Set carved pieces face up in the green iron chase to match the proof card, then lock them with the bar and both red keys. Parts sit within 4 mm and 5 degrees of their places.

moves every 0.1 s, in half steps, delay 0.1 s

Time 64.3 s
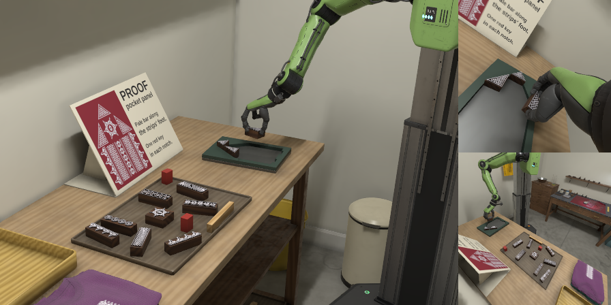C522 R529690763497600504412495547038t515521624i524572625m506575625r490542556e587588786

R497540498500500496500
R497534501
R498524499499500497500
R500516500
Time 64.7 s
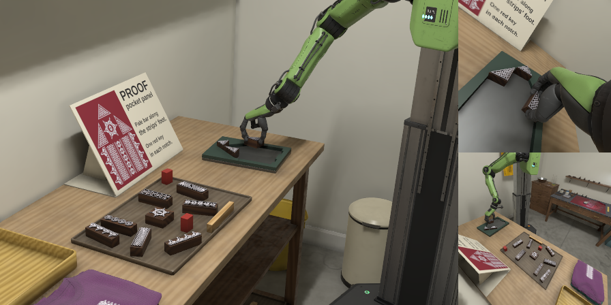C522 R528699763499600504412497547038t515521624i524573625m506575625r490542556e592599782

R499510502
R501506503
R503502507
R503502507500500500500
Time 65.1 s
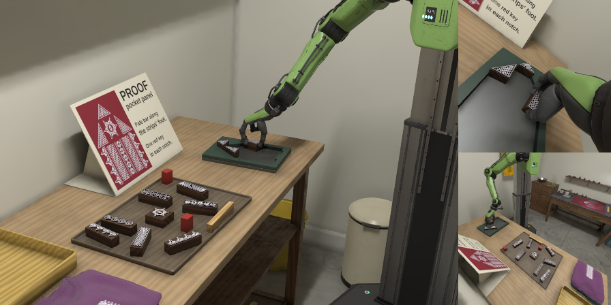C522 R528702763500600504412498547038t515521624i524573625m506575625r490542556e593601780

R501502503
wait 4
Rt500507499i499498500m501496499r500501500
Rt500498500i499505500m501503500r500499504
Rt500488500i499512500m501510500r500499505
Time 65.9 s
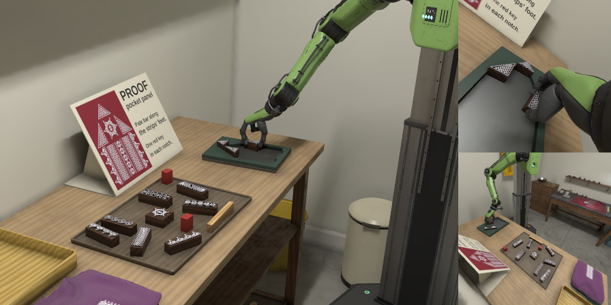C522 R528702764500600504412499547038t515521624i524573625m506575625r490542556e593601781

R500502500t500485500i500514500m501512500r500499505
Rt500487500i500512500m500511500r500499506
Ri500505500m500505500
Rt500498500m500501500
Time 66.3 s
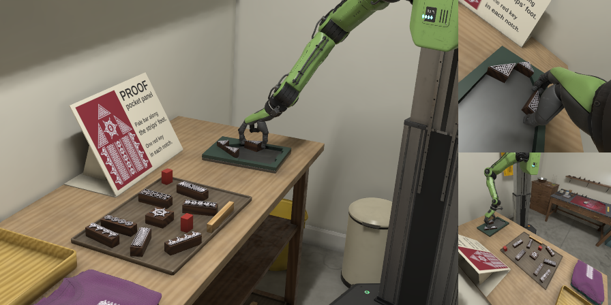C522 R528702764500600504412499547064t515508624i524587625m506587626r490541563e593601780

hold
R500494500
R500486500
R502474501501500503500
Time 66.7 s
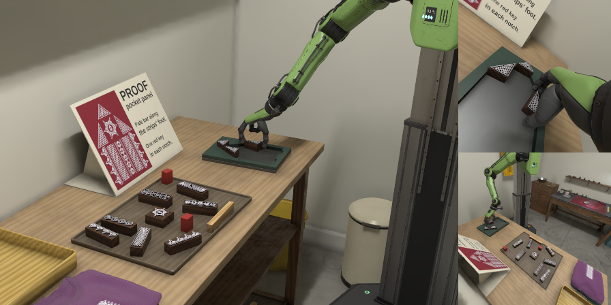C522 R528701764500600504412498547068t515506624i524588625m506588626r490540566e593601781

R502462501500500504500
R499444497504496505500
R496422495514490504500
R484430485509496508500t500501500i500498500m500499500
